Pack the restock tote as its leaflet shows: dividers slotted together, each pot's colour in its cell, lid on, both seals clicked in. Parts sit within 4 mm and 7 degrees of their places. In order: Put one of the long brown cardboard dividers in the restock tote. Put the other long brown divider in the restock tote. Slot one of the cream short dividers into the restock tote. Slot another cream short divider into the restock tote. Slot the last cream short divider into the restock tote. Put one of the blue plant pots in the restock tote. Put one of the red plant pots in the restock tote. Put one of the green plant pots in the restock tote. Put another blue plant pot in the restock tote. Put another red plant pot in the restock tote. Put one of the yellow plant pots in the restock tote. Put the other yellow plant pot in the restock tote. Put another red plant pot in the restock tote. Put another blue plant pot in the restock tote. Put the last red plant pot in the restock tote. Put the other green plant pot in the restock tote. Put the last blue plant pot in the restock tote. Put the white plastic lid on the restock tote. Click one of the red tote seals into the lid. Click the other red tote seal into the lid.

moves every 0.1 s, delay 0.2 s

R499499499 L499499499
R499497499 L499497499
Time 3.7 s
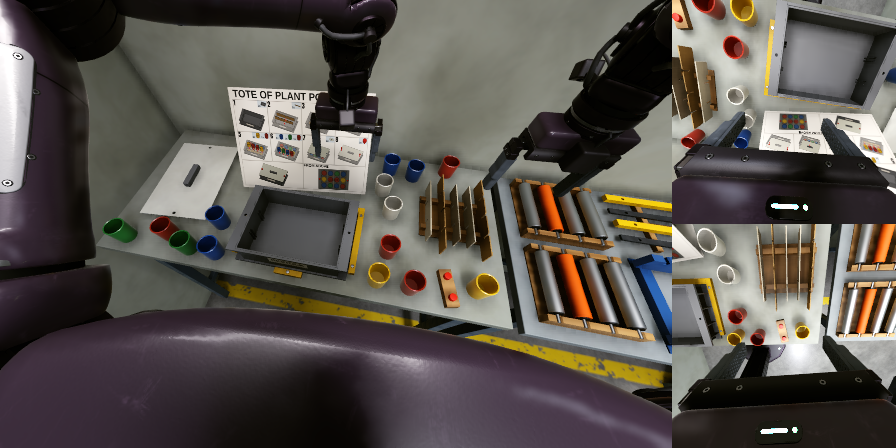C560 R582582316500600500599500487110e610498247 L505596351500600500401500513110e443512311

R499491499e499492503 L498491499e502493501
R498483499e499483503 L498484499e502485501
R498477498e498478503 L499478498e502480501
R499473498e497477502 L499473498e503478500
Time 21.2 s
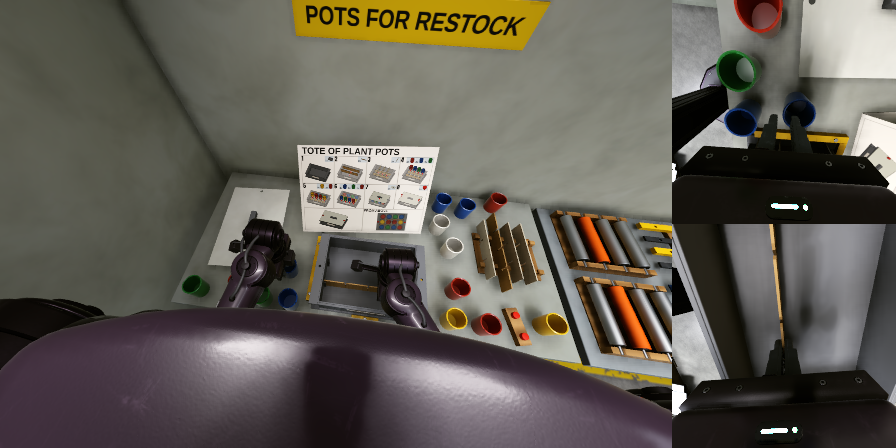C559 R535678298500600500514500599002e566620215 L463665309500600500514499599018e435618223

hold
hold
hold
hold
hold
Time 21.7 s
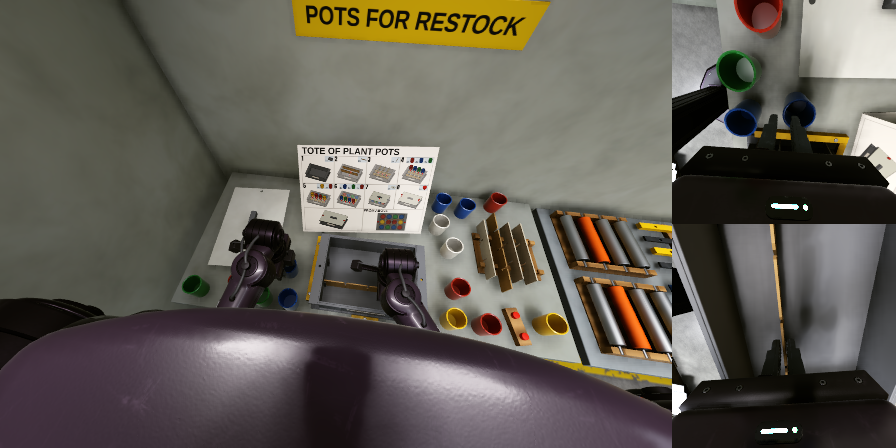C559 R534678298500600500514500599016e566620215 L463665309500600500514500599018e435618223

R500498499
R501492499
R504483500
R513472503
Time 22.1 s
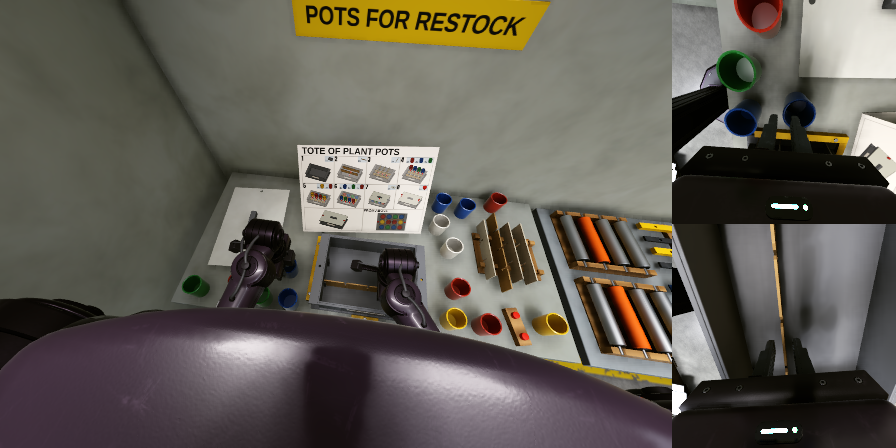C559 R535678297500600500514500599025e566620215 L463665309500600500514500599018e435618223

R524466505500501500500e512499505
R533471507500509500500e509499505
R539480508500518500500e505500505
R544487509500526500500e503501505
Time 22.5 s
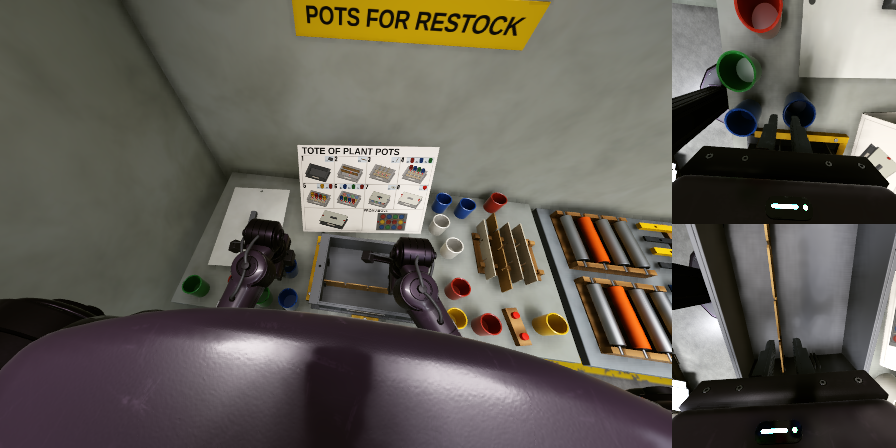C559 R542665299500600501516499599025e570620216 L463665309500600500514500599018e435618223

R548492510500530500500e502501508
R550495511500529500500
R551497511500526500500
R552499511500524499500
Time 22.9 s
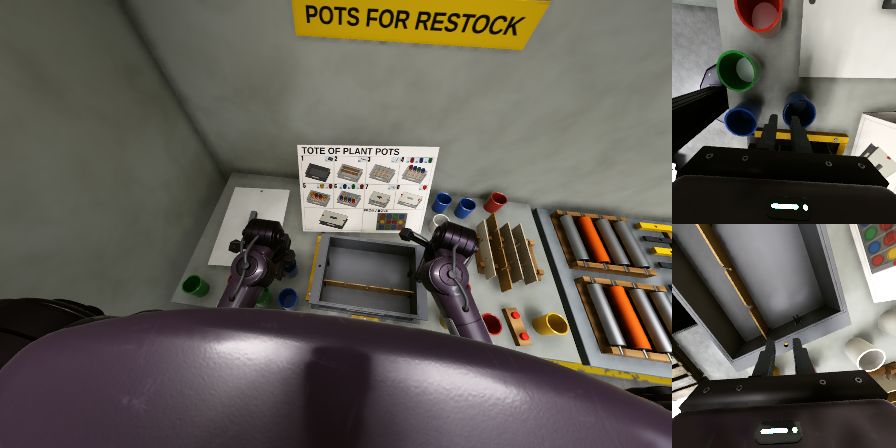C559 R562660304499600501553500585025e572620218 L463665309500600500514499599018e435618223

R551500511499524499500
R551499511500524500500
R551499511500523500500
R552499511500523499500
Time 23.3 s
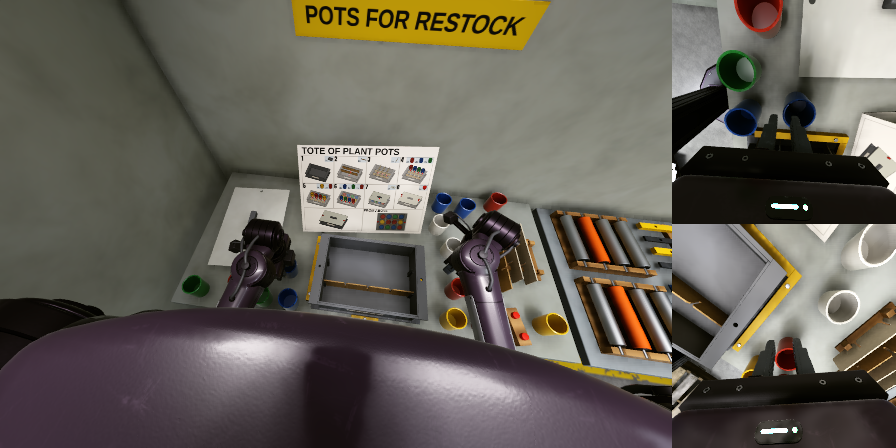C560 R585660309499600500581500559025e571621224 L463665309500600500514500599018e435618223

R552499511500524499500
R551499511500524499500e515494529
R551499511500523499500e516492531
R550499510500523499500e515490532
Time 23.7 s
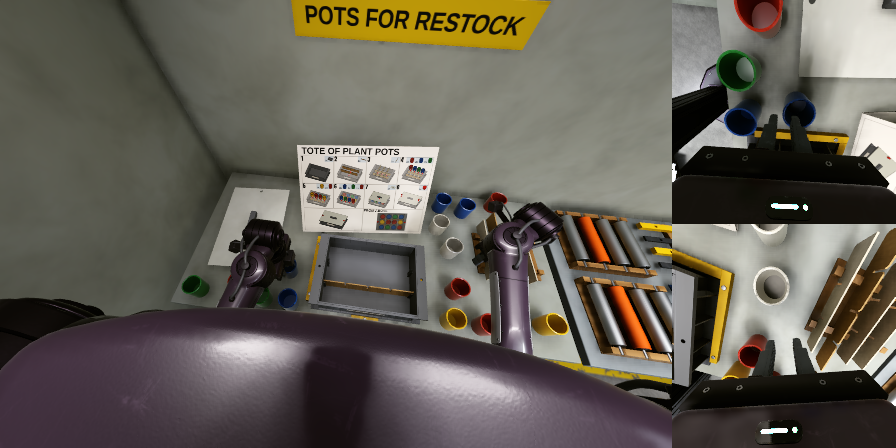C560 R608660314499600500597501526025e574620235 L463665309500600500514499599018e435618223

R546499510500521499500
R535498507500516499500
R522498504500510499500
R509499501501505500500
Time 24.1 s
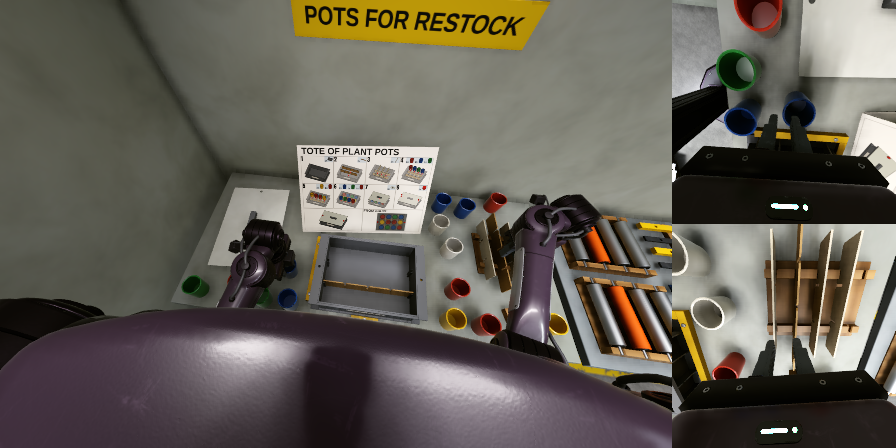C560 R629660319500600500600500493025e580616248 L462665308500600500514500599018e435618222

hold
hold
hold
hold
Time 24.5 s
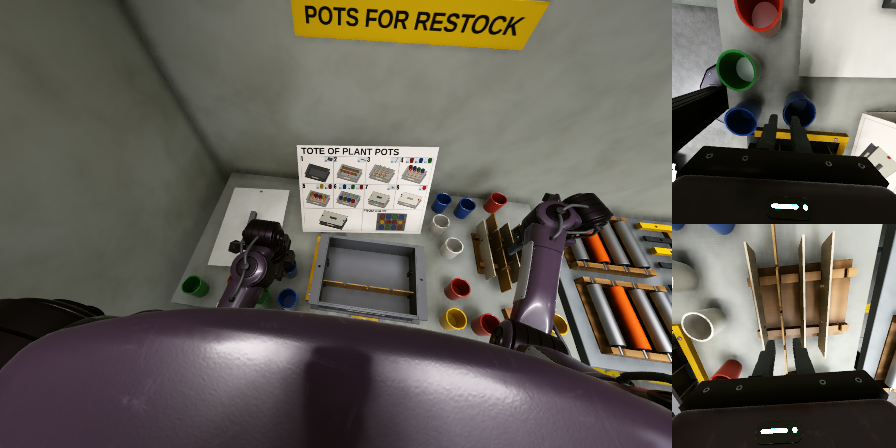C560 R633660320499600501599501486025e581615253 L462665308500600500514499599018e435618222

hold
hold
R498498499
hold
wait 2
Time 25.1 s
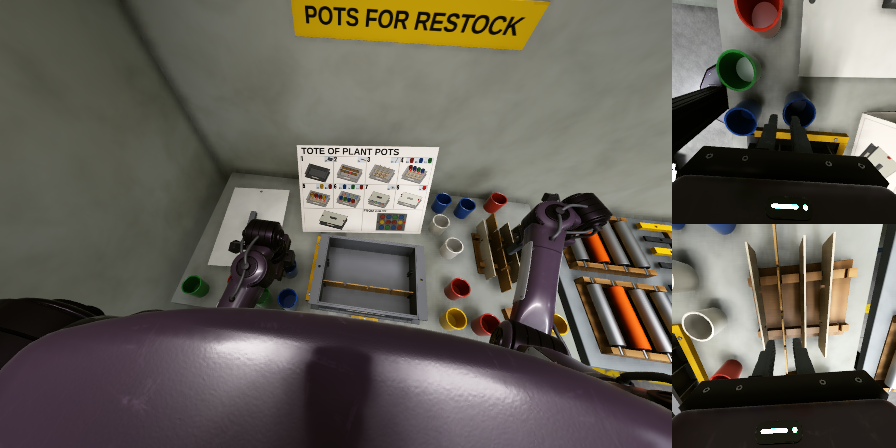C560 R632660320499600501599501487025e581615252 L462665308500600500514500599018e435618222

R499507499499500499500
R499518499
R499531499
R498538499500500500475
R498528499
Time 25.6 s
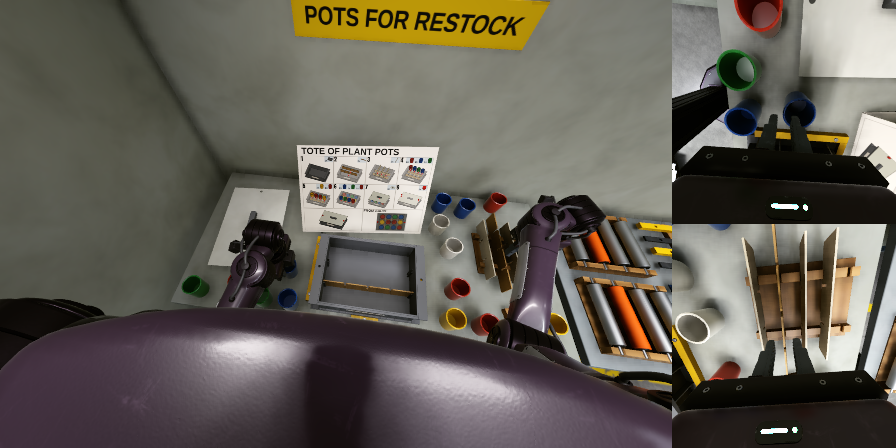C560 R632664320500600500599500487025e580615253 L462665308500600500514500599018e435618222

R498512499
R499502499
R499500498
hold
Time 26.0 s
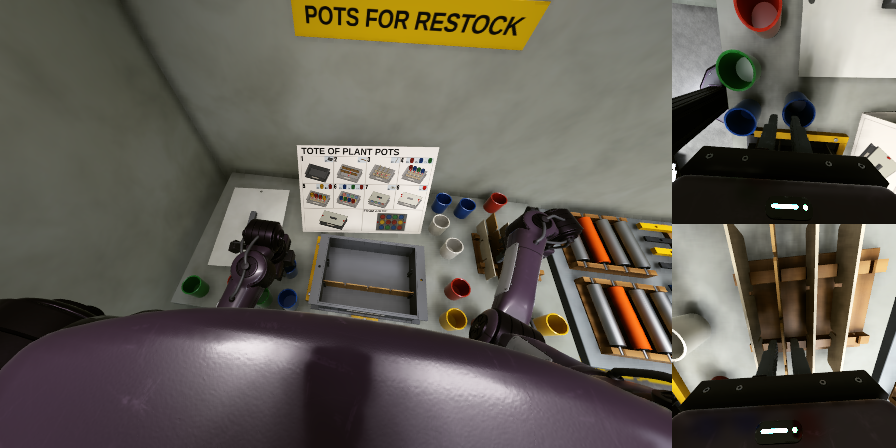C560 R632676320500600499599500487011e574615257 L462665308500600500514500599018e435618222

hold
hold
hold
R499491499
R497482499
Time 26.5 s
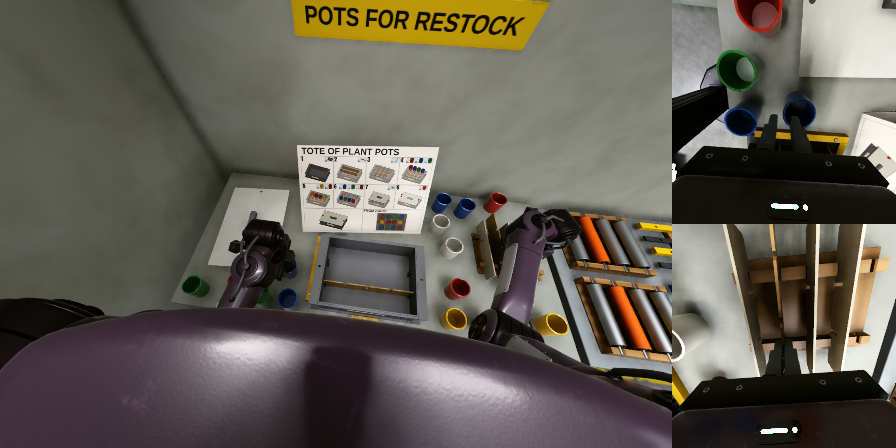C560 R632676320500600499599500487002e574615257 L462665308500600500514500599018e435618222

R492469499
R484461498500499500500
R474465497500493500500
R465474497500485500500
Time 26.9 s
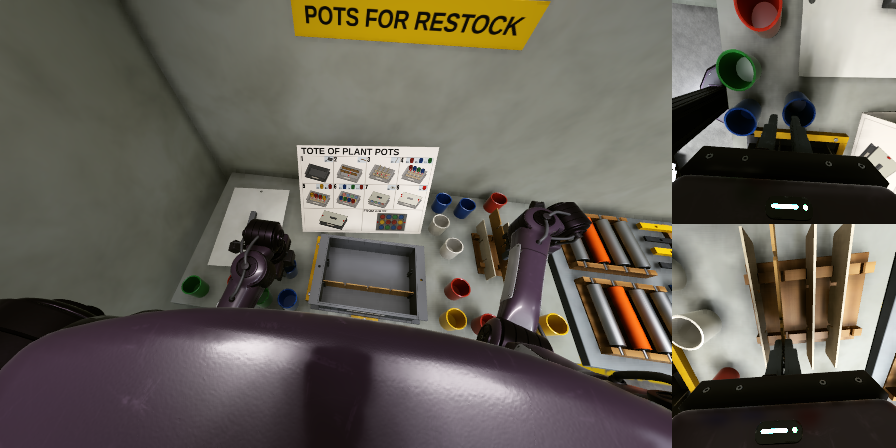C560 R630667320501600500599499487002e577616253 L462665308500600500514500599018e435618222

R457484497500477501500e501505480 L499500499
R452490496500472501500
R448495496500472501500
R447498496500474501500
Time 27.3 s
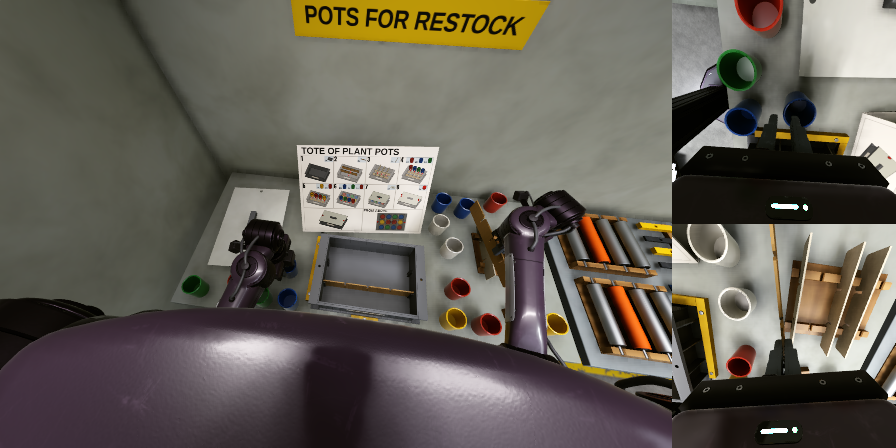C560 R614657319501600500599499513002e580617244 L463665308500600500514500599018e435618222

R447500496500475500500
R447500497501475500500
R447499497501475501500e493502491
R447499496500475501500
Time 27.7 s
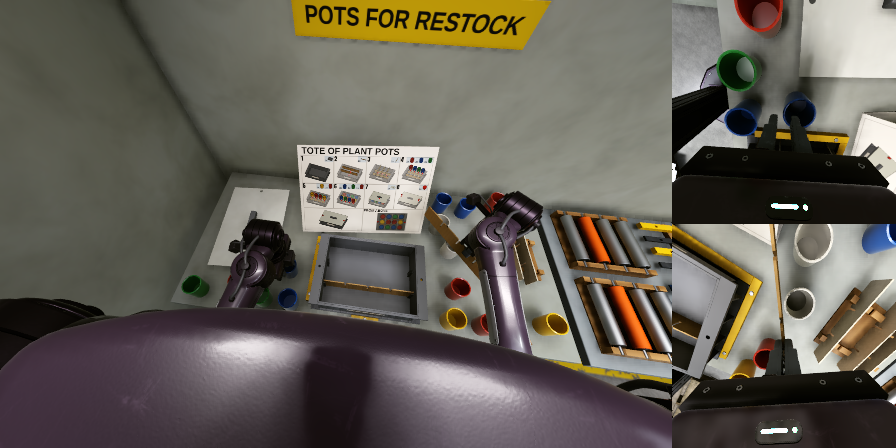C560 R591656317501600500586499551002e576620235 L463665308500600500514500599018e435618222

R448500496500475500500
R448500496500476500500
R448499496500476500500
R448499496500475500500
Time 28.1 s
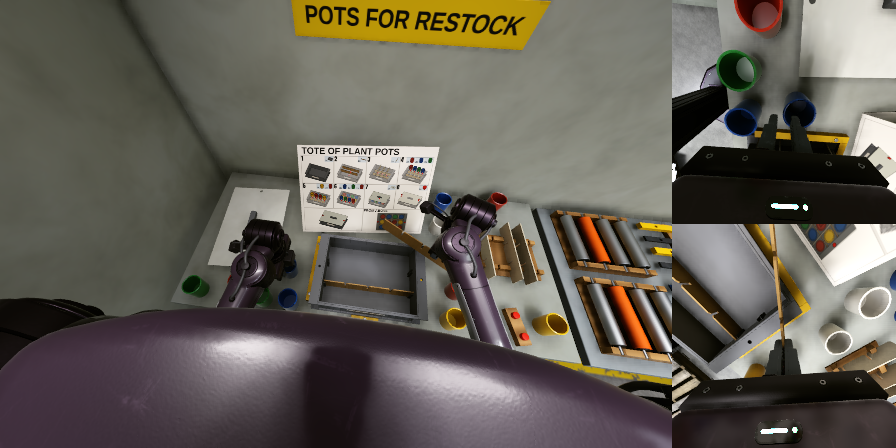C560 R568656316500600500560499580002e573621231 L463665308500600500514500599018e435618222

R449499496500476501500
R453499497500478501500
R464499498500484501500
R477499498500489500500e497500506
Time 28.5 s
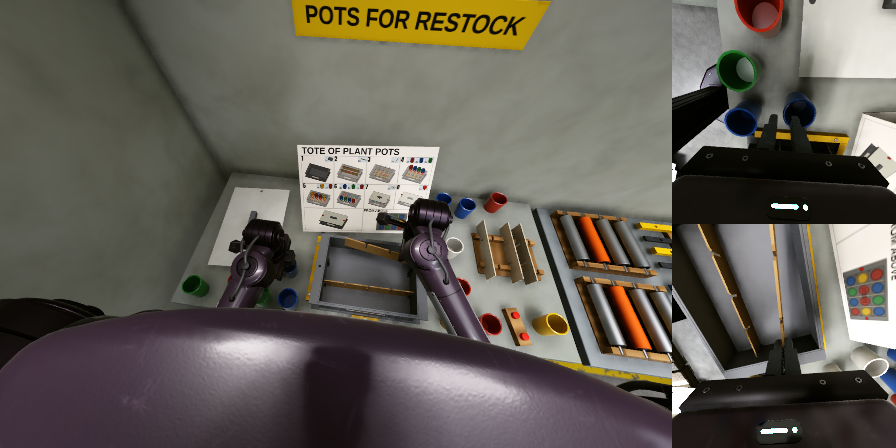C560 R546656315500600500527500596002e571621232 L463665308500600500514500599018e435618223

R489500498e500500504
Re500500501
R501499499500500501500
R501499499
